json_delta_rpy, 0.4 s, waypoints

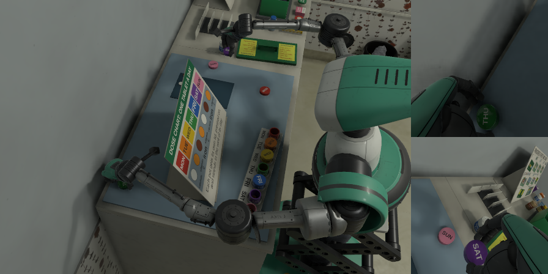R 533 -498 120, -1 0 -100, 53 -85 -1, 38, tips 15 21 124, 23 74 126, 7 74 125, -10 43 56, -22 42 51. L 750 160 35, 0 0 -100, -87 49 0, 55, tips 14 -12 125, 24 -82 126, 6 -82 125, -10 -40 66, -21 -39 59. Base. Camera 335 755 1172, 13 -59 -79, -97 -25 2

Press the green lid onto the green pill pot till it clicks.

{"right": {"position": {"x": -0.2, "y": 0.1, "z": 0.3}, "grip": 0.24, "thumb": {"thumb_x": 0.6, "thumb_y": 8.9, "thumb_z": -1.6}, "index": {"index_x": 0.0, "index_y": -4.4, "index_z": -1.1}, "middle": {"middle_x": 0.1, "middle_y": -4.8, "middle_z": -1.1}, "ring": {"ring_x": -0.2, "ring_y": 0.3, "ring_z": -0.1}, "little": {"little_x": 0.4, "little_y": 0.0, "little_z": -0.1}}, "left": {"position": {"x": 0.3, "y": -0.8, "z": -11.6}, "rotation": {"roll": -0.3, "pitch": -0.1, "yaw": 0.0}, "grip": 0.44, "thumb": {"thumb_x": 0.4, "thumb_y": -7.4, "thumb_z": 0.0}, "index": {"index_x": 0.0, "index_y": 6.8, "index_z": 0.0}, "middle": {"middle_x": 0.0, "middle_y": 6.8, "middle_z": 0.0}, "ring": {"ring_x": 0.0, "ring_y": -0.1, "ring_z": -0.5}, "little": {"little_x": 0.2, "little_y": 0.0, "little_z": 0.0}}}
